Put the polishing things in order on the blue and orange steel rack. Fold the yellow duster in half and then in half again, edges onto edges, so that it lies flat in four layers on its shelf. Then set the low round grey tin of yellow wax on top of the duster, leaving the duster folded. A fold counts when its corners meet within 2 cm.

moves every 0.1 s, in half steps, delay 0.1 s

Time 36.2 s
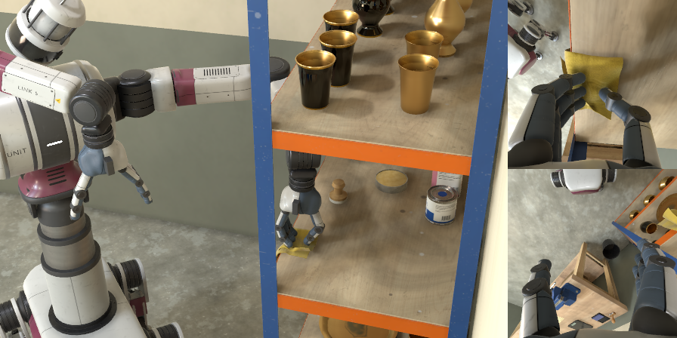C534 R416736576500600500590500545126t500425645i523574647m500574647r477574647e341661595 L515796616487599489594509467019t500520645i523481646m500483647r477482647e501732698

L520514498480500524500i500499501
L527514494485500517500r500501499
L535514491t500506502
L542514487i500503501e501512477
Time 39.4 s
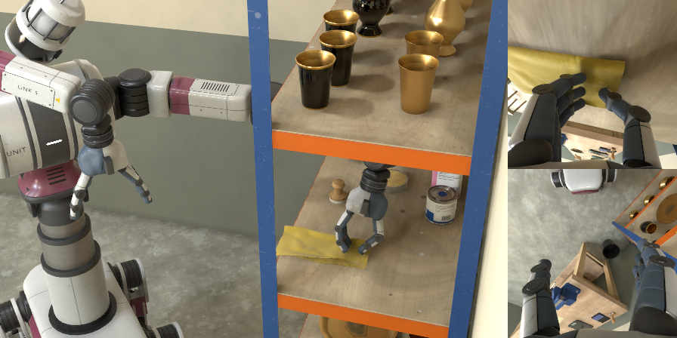C534 R415736575500600500590500545126t500425645i523574647m500574647r477574647e341661595 L547795606474594479592517465019t500519645i523482647m500482646r477483646e500735668

L493478497
L463474491503500495500i500501500
L432480485504500489500t500497499i500499500
L414488481506500489500t500494498e507492562
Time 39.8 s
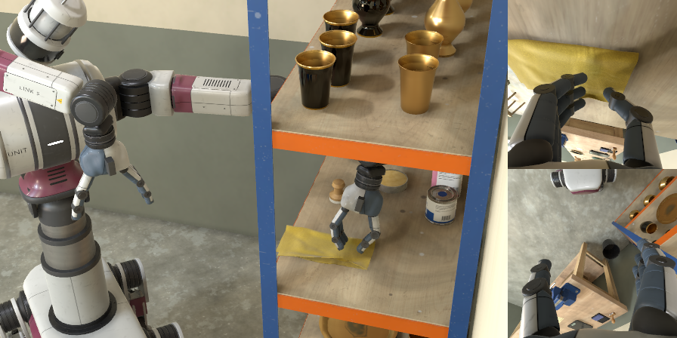C534 R416736575500600500590500545126t500425645i523574647m500574647r477574647e341661595 L537791603480596481593513466026t500526647i523483647m500482646r477483646e502731677

L412494479506500489500t500493498
L414500479504500489500
L416500480504500491500
L423502485503500495500
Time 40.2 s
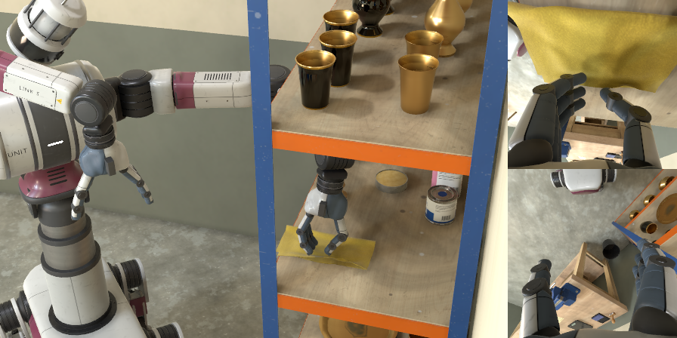C534 R416736576500600500590500545126t500425645i523574647m500574647r477574647e341661595 L519790599488598485594507466020t500520645i523482647m500482646r477483646e502730684

L434508485502500498500
L446510486
L459510490
L477506497
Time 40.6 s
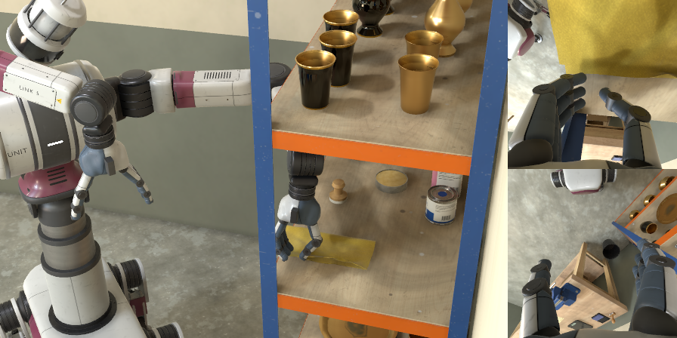C534 R416736575500600500590500545126t500425645i523574647m500574647r477574647e341661595 L508792597489598485594506467020t500520645i523482647m500482646r477483646e502730684

hold
hold
hold
L500510498e500510498
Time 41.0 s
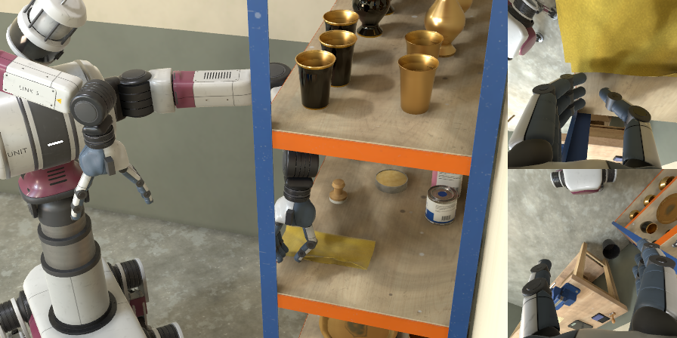C534 R416736575500600500590500545126t500425645i523574647m500574647r477574647e341661595 L508792597488598485594506466020t500520645i523482647m500482646r477483646e502730684

L500518498
L500518500
L500514502
L501508506
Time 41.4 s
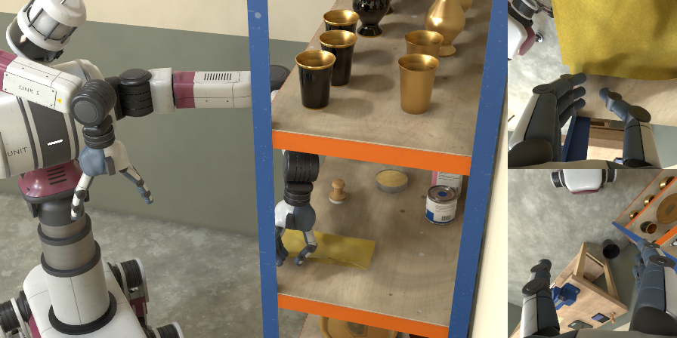C534 R416736575500600500590500545126t500425645i523574647m500574647r477574647e341661595 L508795597488598485594506466020t500520645i523482646m500482646r477483646e502731684

L500504512
L499504516
L499504516i500498501
L500498512
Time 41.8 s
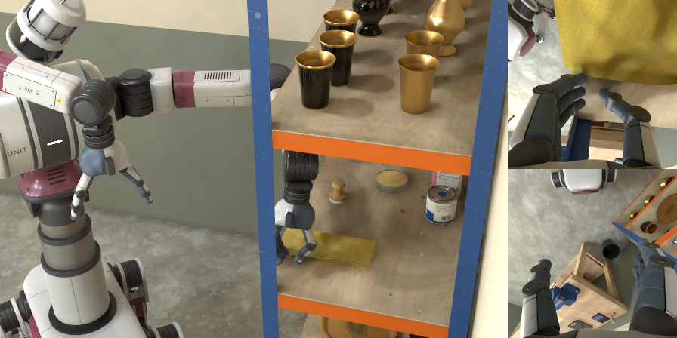C534 R416736575500600500590500545126t500425645i523574647m500574647r477574647e341661595 L508795600488598485594506466020t500520645i523484646m500482646r477483646e502731687

L502492508
L499480504i500498501
L499470504
L498478502i500501500
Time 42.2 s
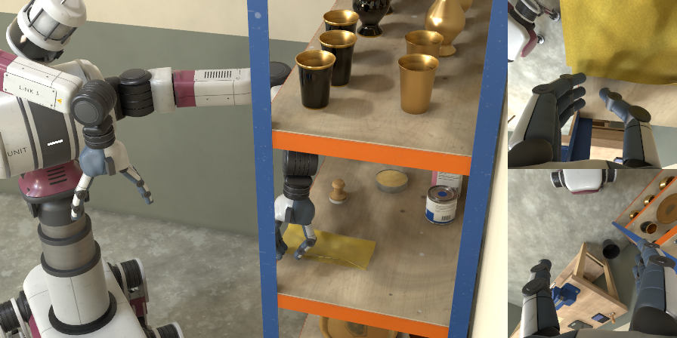C534 R416736575500600500590500545126t500425645i523574647m500574647r477574647e341661595 L508792601488598485594506466020t500520645i523481647m500482646r477483646e502730688

L500492502i500501500
hold
hold
hold
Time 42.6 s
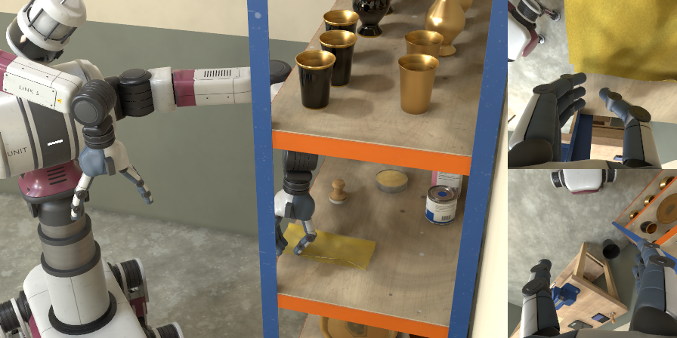C534 R416736575500600500590500545126t500425645i523574647m500574647r477574647e341661595 L508791601488598485594506466020t500520645i523482647m500482646r477483646e502730688

L500498518502498487500t500504500i500496500m500496500r500495500
L500496541505496473500t500512500i500487500m500488500r500487500
L500494561504496460500t500516500i500483500m500484500r500483500
L501496573504496452500
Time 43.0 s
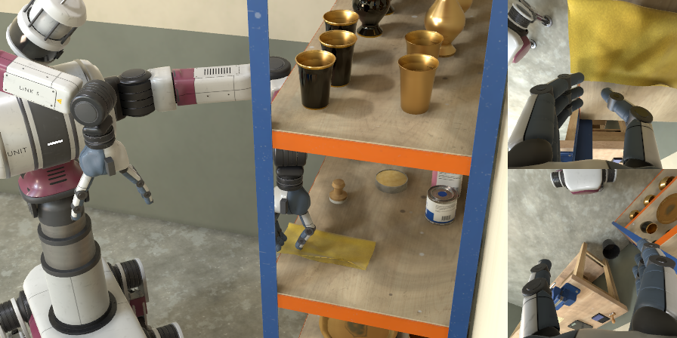C534 R416736575500600500590500545126t500425645i523574647m500574647r477574647e341661595 L509790611511599487594486469042t500530645i523470647m500471647r477470646e502729696

L492504571503494446500m500492500r500492500
L479516557499494445500
L473530536492496453500
L473540518490500463500
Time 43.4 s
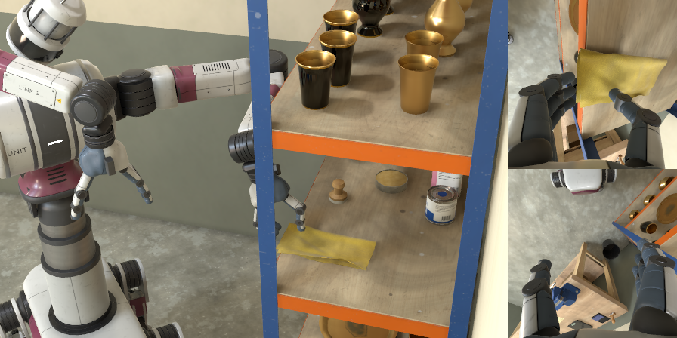C534 R416736575500600500590500545126t500425645i523574647m500574647r477574647e341661595 L505794622546588485583452473052t500536645i523465647m500466647r477465646e500731706

L485542505493500475500
L498536498495500485500
L504522497
hold
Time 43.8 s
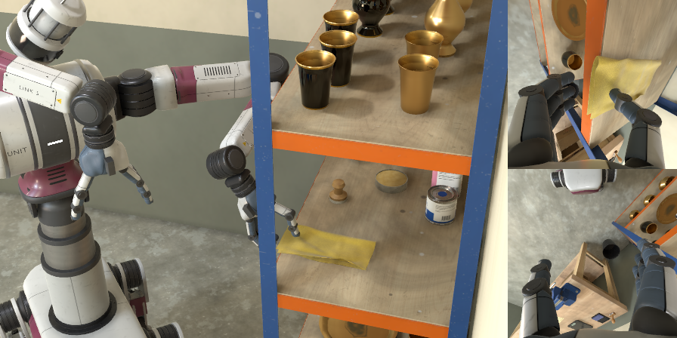C534 R416736575500600500590500545126t500425645i523574647m500574647r477574647e341661595 L504800622554582482578443475052t500536645i523465647m500466647r477465646e500733704

L500500500
hold
hold
L507500496t500495500i500505500m500504500r500504500
L514502491m500505500r500505500e500510498
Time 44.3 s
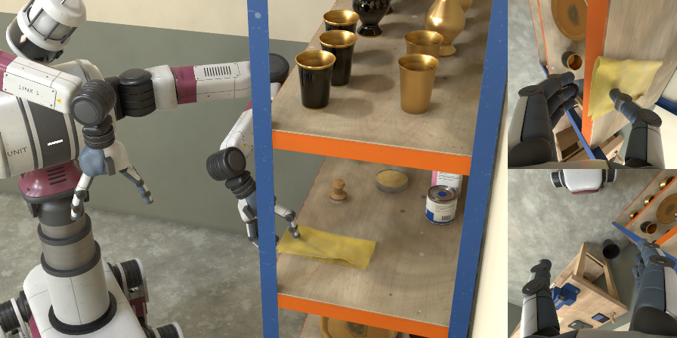C534 R416736575500600500590500545126t500425645i523574647m500574647r477574647e341661595 L505800621554582482578443475052t500536645i523465647m500466647r477466646e500733704

L518502490t500495500i500505500e501506496
L519500494t500494500i500506500m500505500r500505500
L513490495t500494500i500506500m500505500r500505500
L506484499t500494500i500506500m500505500r500505500
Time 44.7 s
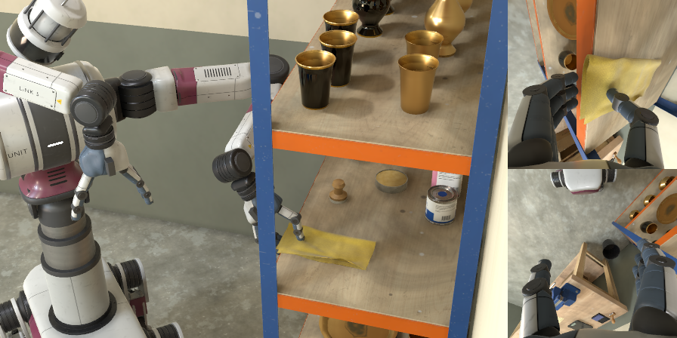C534 R416736575500600500590500545126t500425645i523574647m500574647r477574647e341661595 L508799620554582482578443475038t500529645i523473647m500473647r477472646e500734704

L500478502t500494500i500506500m500505500r500505500
L498476500t500494500i500506500m500505500r500505500
L502480500t500494500i500506500m500505500r500505500
L504484497t500494499i500506499m500505500r500505500
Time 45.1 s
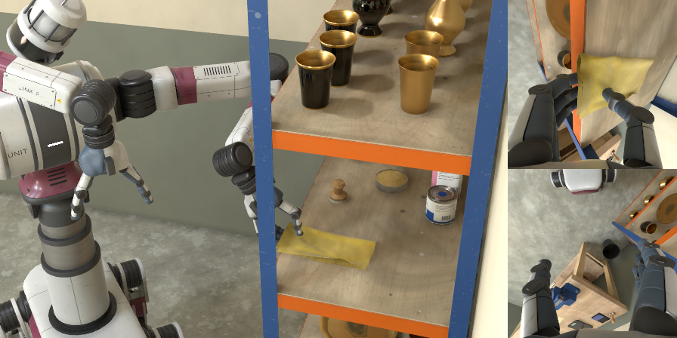C534 R416736575500600500590500545126t500425645i523574647m500574647r477574647e341661595 L508795620554582482578443475028t500523645i523478647m500477647r477477646e500733705

Lt500494499i500501499m500505500r500505500
Lt500494500m500499500r500499500
L498502500i500498500m500498500
Lt500496500
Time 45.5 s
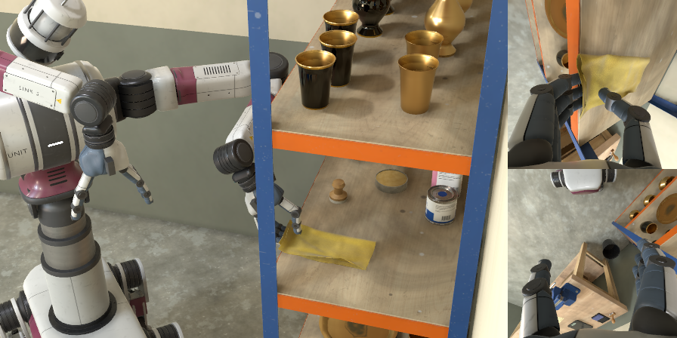C534 R416736575500600500590500545126t500425645i523574647m500574647r477574647e341661595 L509794619554582482578443475020t500517645i523479646m500479647r477478647e500732705

L498502500t500495500
L498502500t500495500
L496502501t500495500
L496502503t500495500
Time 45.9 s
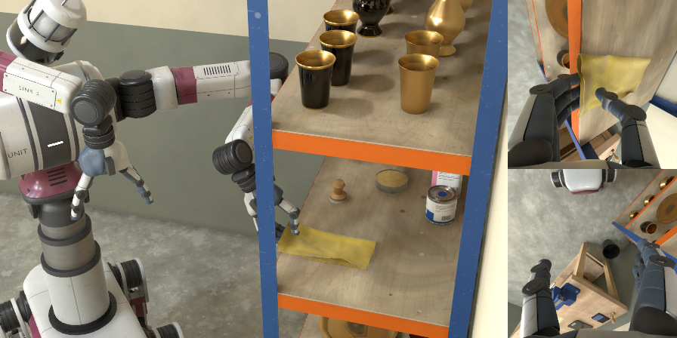C534 R416736575500600500590500545126t500425645i523574647m500574647r477574647e341661595 L508794620554582482578443475016t500512645i523479647m500478647r477477647e500732705

Lt500495500
Lt500495500
Lt500495500
Lt500495500
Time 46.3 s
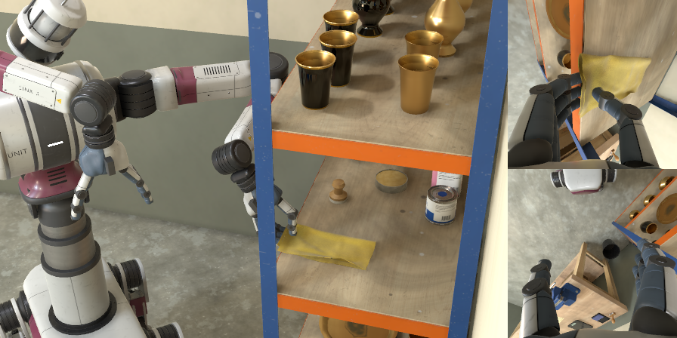C534 R416736575500600500590500545126t500425645i523574647m500574647r477574647e341661595 L508794620554582482578443475011t500507645i523479647m500478647r477477647e500732705

L498500500t500495500
Lt500499499i500501500m500501500r500501500
Lt500495497i500504499m500504499r500504499
Lt500498500i500505500m500505500r500505500
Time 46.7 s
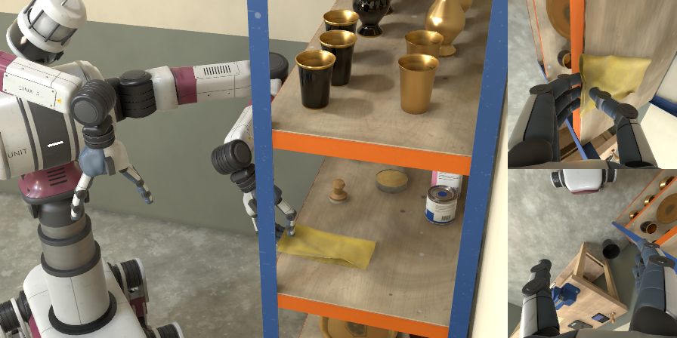C534 R416736575500600500590500545126t500425645i523574647m500574647r477574647e341661595 L508794620554582482578443475007t500504644i523480646m500479647r477478646e500732705

Li500505500m500505500r500505500
Li500504500m500504500r500504500
Li500505500m500505500r500505500
Li500505500m500505500r500505500
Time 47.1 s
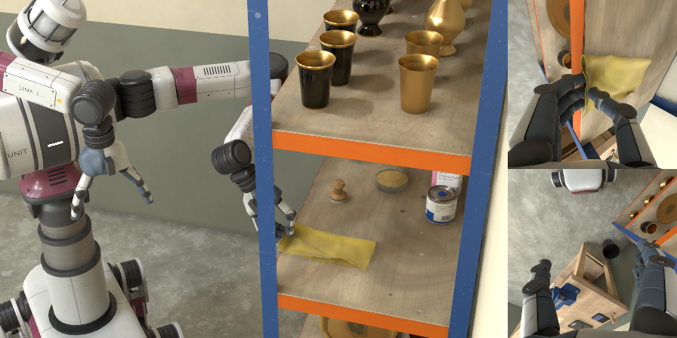C534 R416736575500600500590500545126t500425645i523574647m500574647r477574647e341661595 L508794620554582482578443475001t500502645i523485646m500483647r477483646e500732705

Lm500505500
Li500505500m500506500r500505500
Li500505500m500507499r500505500
Li500505500m500508499r500505500
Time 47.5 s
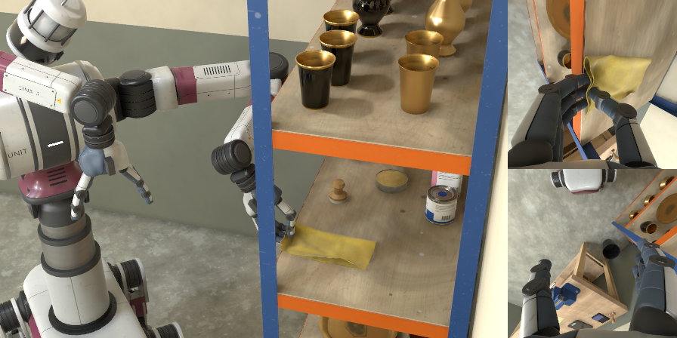C534 R416736575500600500590500545126t500425645i523574647m500574647r477574647e341661595 L508794620554582482578443475000t500504646i523490647m500486648r477489647e500732705

Li500505500m500508499r500505500
Li500505500m500503499r500505500
Li500505500r500505500
Li500505500r500505500
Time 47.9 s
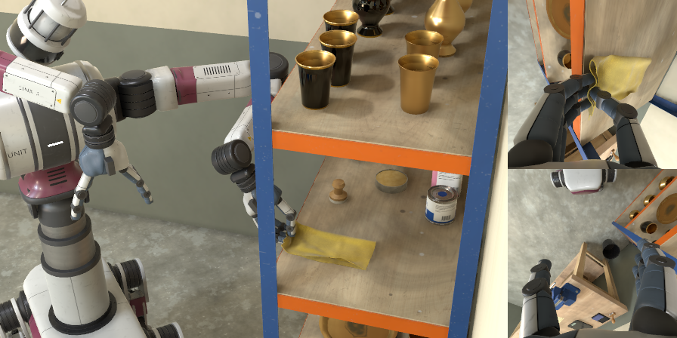C534 R416736575500600500590500545126t500425645i523574647m500574647r477574647e341661595 L508794620554582482578443475001t500505646i523495647m500487648r477494647e500732705

Li500505500r500505500
Lt500496498i500501499m500505498r500501499
Lt500491495i500503498m500508497r500502498
Lt500486493i500504497m500511496r500504497
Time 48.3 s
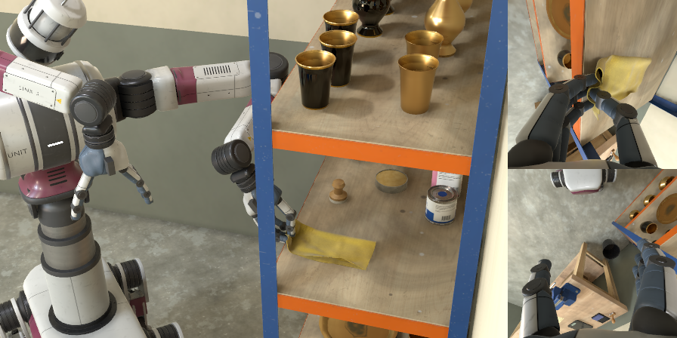C534 R416736575500600500590500545126t500425645i523574647m500574647r477574647e341661595 L508794620554582482578443475000t500504645i523500646m500486648r477498645e500732705

Lt500485493i500505498m500512496r500505498
Lt500485493
hold
Lt500487493
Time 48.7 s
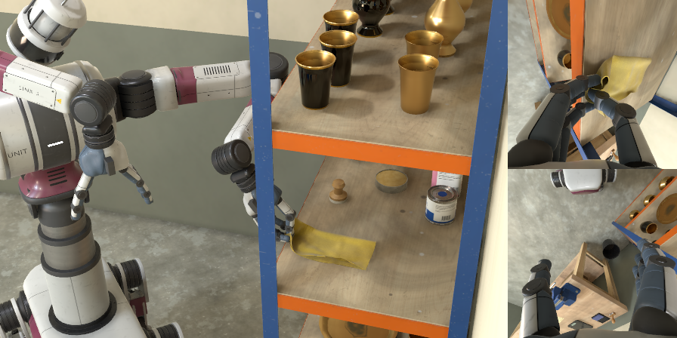C534 R416736575500600500590500545126t500425645i523574647m500574647r477574647e341661595 L508794620554582482578443475000t500501645i523504644m500484649r477502644e500732705

hold
L502500500
L513490495503500504500
L528476488504500511500
L543464481506500517500
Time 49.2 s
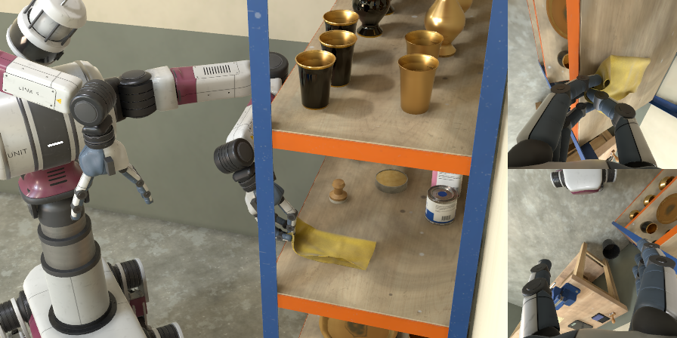C534 R416736575500600500590500545126t500425645i523574647m500574647r477574647e341661595 L512791618550585484581448473000t500500644i523504644m500483649r477502644e500732705

L554460477506500521500
L560460475506500521500t500489494
L562464475506500519500
L564470475506500521500
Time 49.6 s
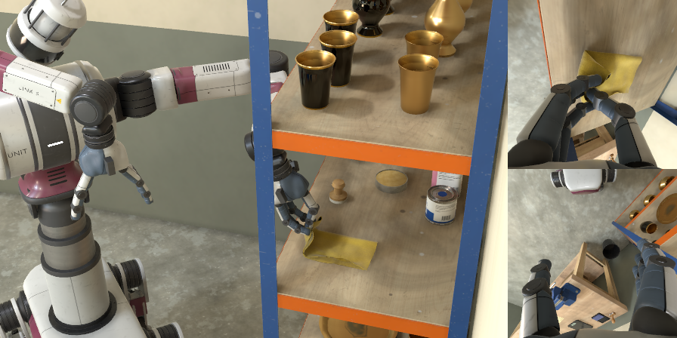C534 R416736575500600500590500545126t500425645i523574647m500574647r477574647e340661595 L523784614537592488587461471000t500500644i523504644m500483649r477502644e501728700

L566474474507500525500e505492454
L563490477509504525500e505496446
L559514478509506523500e504502440
L551526481508508519500
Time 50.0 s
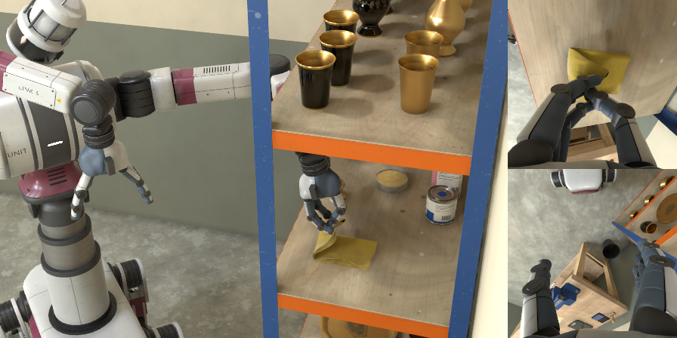C534 R416736575500600500590500545126t500425645i523574647m500574647r477574647e341661595 L536782609519598494592480467000t500500644i523504644m500483649r477502644e502727689

L540528486505508515500
L525518491504506509500
L510508498
hold
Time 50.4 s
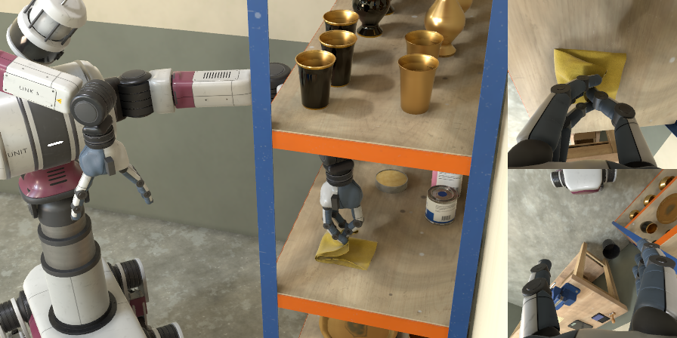C534 R416736575500600500590500545126t500425645i523574647m500574647r477574647e341661595 L541786606510599496592489463000t500500644i523504644m500483649r477502644e502728681

hold
hold
L511508494500500502500
L522514489501500504500
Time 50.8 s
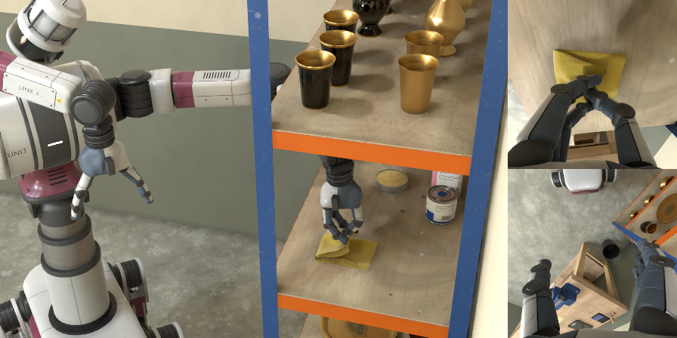C534 R416736575500600500590500545126t500425645i523574647m500574647r477574647e341661595 L543787606510599497592490463000t500500644i523504644m500483649r477502644e502728680

L526518489501500506500
L526518489501500506500
L526518489503500504500
L526518489503500504500
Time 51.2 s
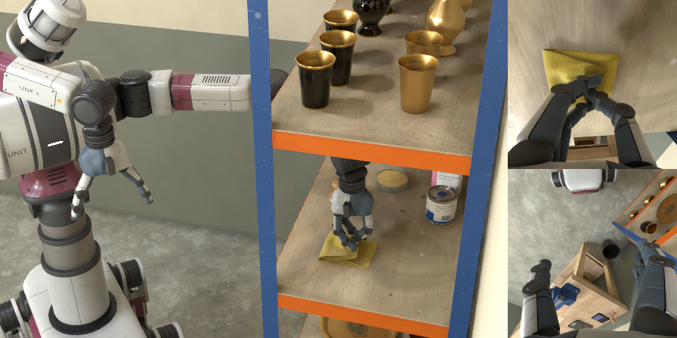C534 R416736575500600500590500545126t500425645i523574647m500574647r477574647e341661595 L548791604506600498592494462000t500499644i523504644m500483649r477502644e501729672

L524518489501500504500
L520516490501500504500
L513510493
L505502497
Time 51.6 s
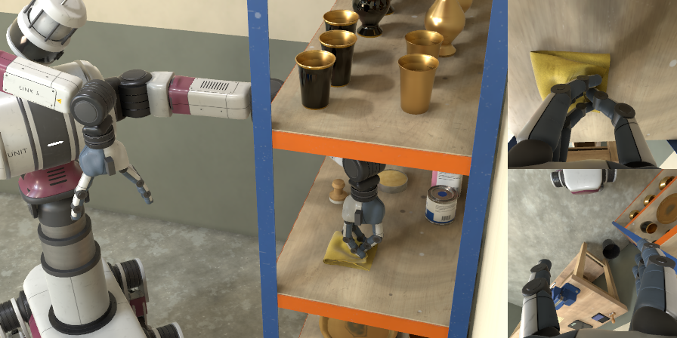C534 R416736575500600500590500545126t500425645i523574647m500574647r477574647e341661595 L552794602503600499593497462000t500499644i523504644m500483649r477502644e499731664

L502500500500500500500
hold
hold
L504500497
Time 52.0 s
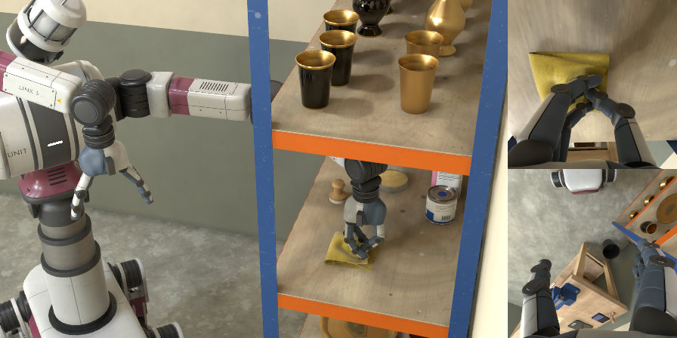C534 R416736575500600500590500545126t500425645i523574647m500574647r477574647e341661595 L552794602503600499593497462000t500499644i523504644m500483649r477502644e499731663

L507500494
L505500495
hold
hold
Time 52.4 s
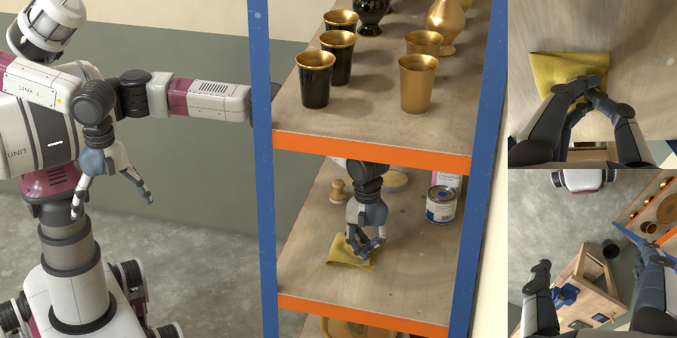C534 R416736575500600500590500545126t500425645i523574647m500574647r477574647e341661595 L553794601503600499593497462000t500499644i523504644m500483649r477502644e499731661

hold
Lt500497497i500495501m500511495r500495501
Lt500510500i500485502m500504497r500486502
Lt500519501i500479502m500500497r500485502
Lt500521501i500482502m500498498r500484502
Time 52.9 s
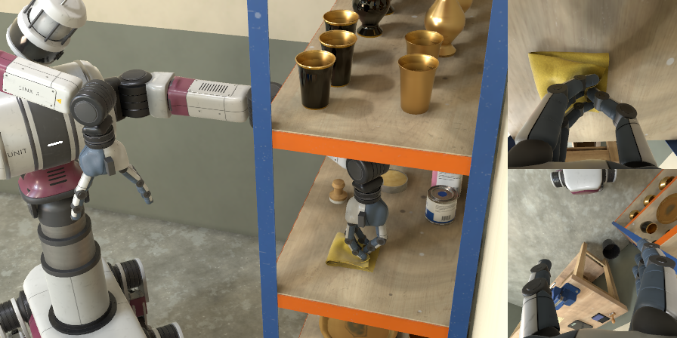C534 R416736575500600500590500545126t500425645i523574647m500574647r477574647e341661595 L553794601503600499593497462002t500505644i523493645m500485647r477493645e499731661

Lt500517501r500489501
Lt500508501
hold
L502500500
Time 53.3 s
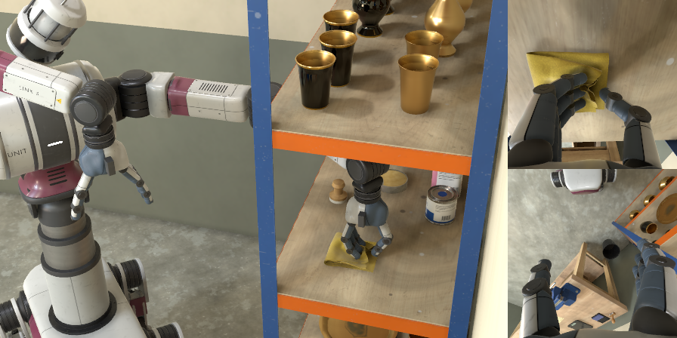C534 R416736575500600500590500545126t500425645i523574647m500574647r477574647e341661595 L553794601503600499593497462021t500520645i523483647m500482647r477482646e499731661

L511500496499500494500
L519496492496500489500t500499500
L515480493496500489500
L504464499496500491500
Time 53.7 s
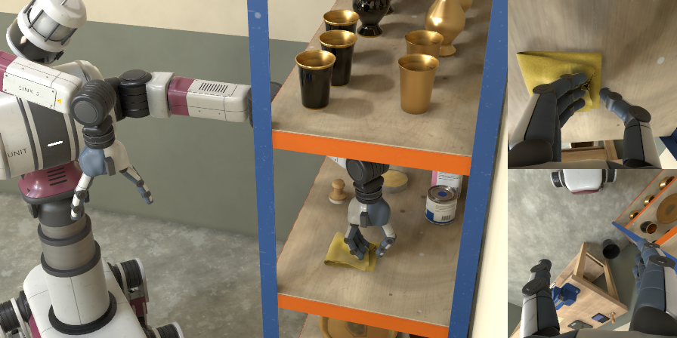C534 R416736575500600500590500545126t500425645i523574647m500574647r477574647e341661595 L556791600510599497592490463020t500520645i523482647m500482647r477482646e499730662

L485452515500500498500
L470452531502500508500
L466462533504500511500
L469476527504500511500e504498530
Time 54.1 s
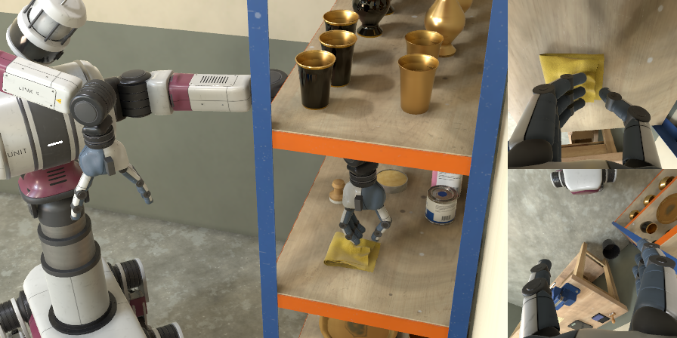C534 R416736575500600500590500545126t500425645i523574647m500574647r477574647e341661595 L550782605506600498592494462020t500520645i523482647m500482647r477482646e501726671

L480488514504500507500
L493498507
L500500500500500502500
hold
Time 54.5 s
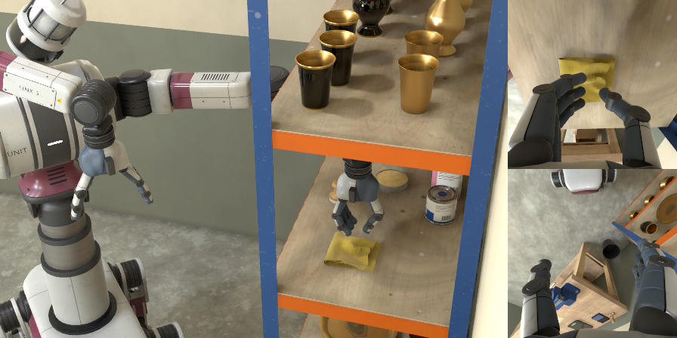C534 R416736575500600500590500545126t500425645i523574647m500574647r477574647e341661595 L548781607503600499593497462020t500520645i523482647m500482647r477482646e501726673

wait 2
Lt500504500i500496500m500497500r500496500
Lt500512500i500487500m500488500r500488500
Lt500520499i500482500m500481500r500481500
Lt500526499i500475500m500479500r500475500
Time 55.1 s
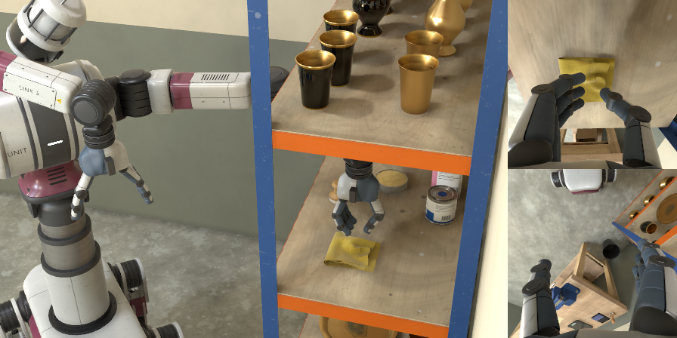C534 R416736575500600500590500545126t500425645i523574647m500574647r477574647e341661595 L548781607503600499593497462037t500528645i523473647m500473647r477473647e501726672

Li500480500m500480500r500480500
Lt500514500
hold
hold
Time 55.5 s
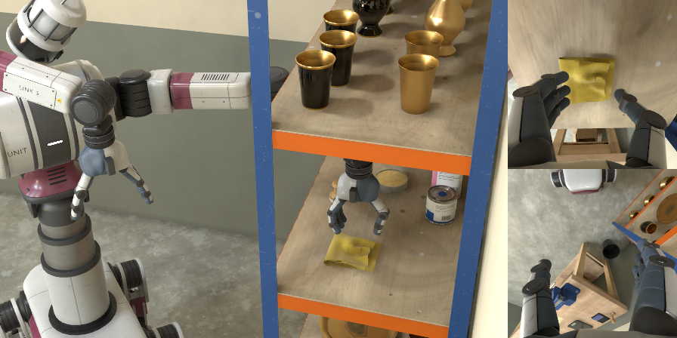C534 R416736575500600500590500545126t500425645i523574647m500574647r477574647e341661595 L548781607503600499593497462075t500547645i523454647m500454647r477454647e501726672

hold
hold
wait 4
L496516491501496506500t500505500i500495500m500496500r500495500
L494532483505494513500
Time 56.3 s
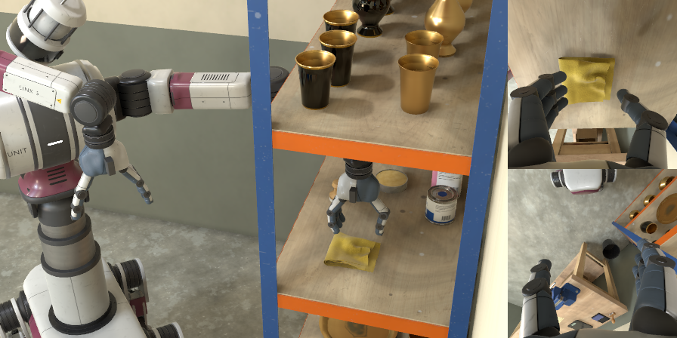C534 R416736576500600500590500545126t500425645i523574647m500574647r477574647e341661595 L548784605500600500593500464080t500550645i523451647m500452647r477451647e501726671

L493542477508492517500t500504500i500496500m500496500r500496500
L493542475506490517500
L495538485504494511500
L497530495
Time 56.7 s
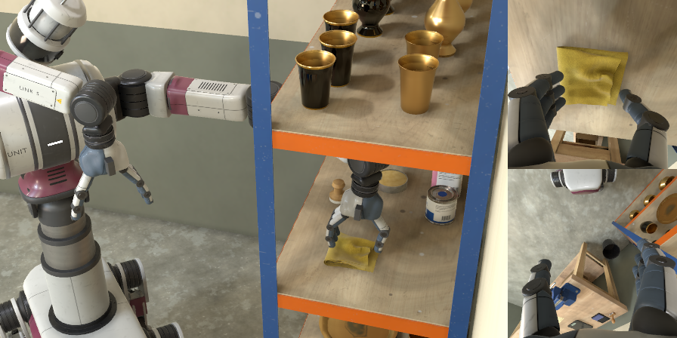C534 R416736575500600500590500545126t500425645i523574647m500574647r477574647e341661595 L546792602489599504594511469085t500552645i523449647m500449647r477449647e497730657

L500524498500498500500
L500520500
L500512500500500500500
hold
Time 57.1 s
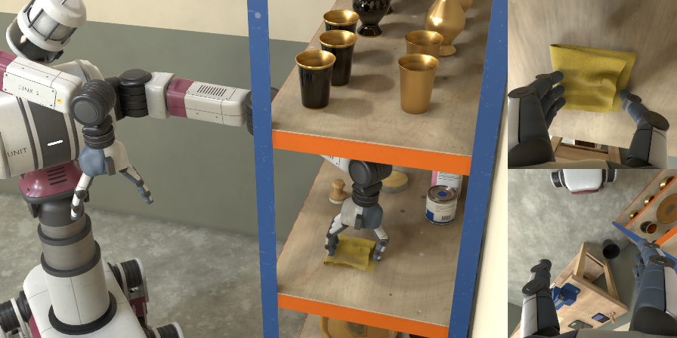C534 R416736575500600500590500545126t500425645i523574647m500574647r477574647e341661595 L546795601490599503595511469085t500552645i523449647m500449647r477449647e497732656

hold
hold
L502502500t500493500i500504500m500504500r500505500
L504502499500500502500
L505502497i500504500m500504500r500505500
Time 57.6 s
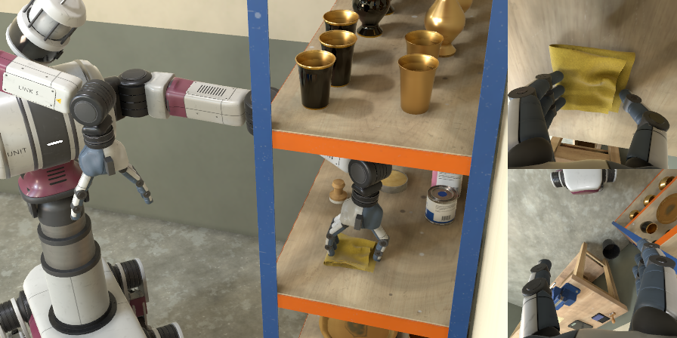C534 R416736575500600500590500545126t500425645i523574647m500574647r477574647e341661595 L547795601490599503595511469082t500550645i523450647m500450647r477451647e497732656

L506502499501500504500t500497500i500504500m500504500r500504500
L506504499i500504500m500504500
L506502499t500504500i500499500m500499500r500501500
L502492500502500502500t500498500i500502500m500502500r500503500
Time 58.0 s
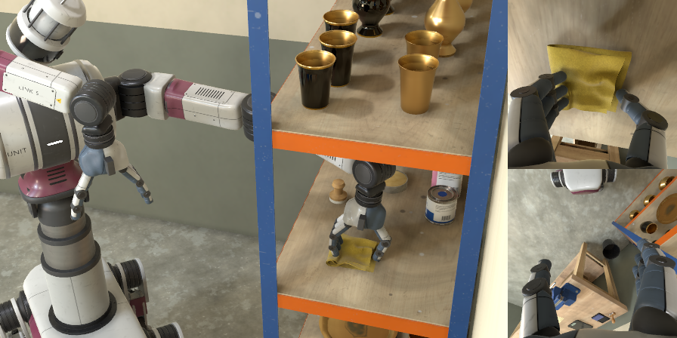C534 R416736575500600500590500545126t500425645i523574647m500574647r477574647e341661595 L548795601488599503594512469073t500546645i523455647m500455647r477455647e495733650

L500478502t500492500i500505500m500505500r500506500
L500456508t500487499i500508499m500508499r500508499
L499442516t500487499i500509500m500509500r500509500
L502448528t500504500i500498500m500498500r500497500
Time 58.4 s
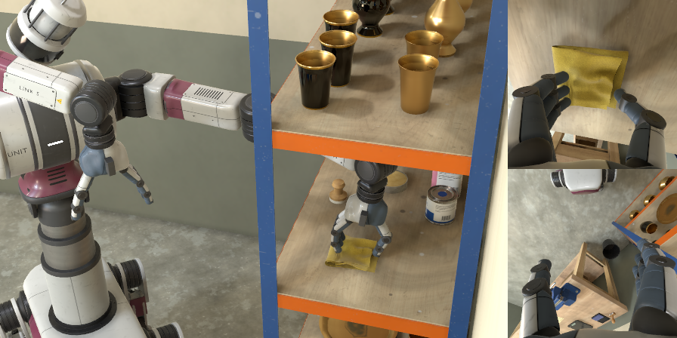C534 R416736575500600500590500545126t500425645i523574647m500574647r477574647e341661595 L548787602488599504594513470059t500538644i523461646m500461646r477462646e496729653

L504462532
L504480522
hold
hold
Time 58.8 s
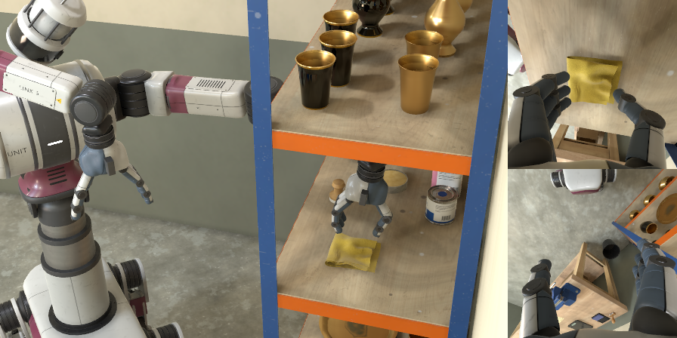C534 R416736575500600500590500545126t500425645i523574647m500574647r477574647e341661595 L549781607488599504594513470069t500544645i523457647m500457647r477457646e498726658

L496516489500500498500t500503500i500497500m500497500r500497500
L489530478t500508500i500492500m500492500r500492500
L486540472500500498500
L488542470497500496500
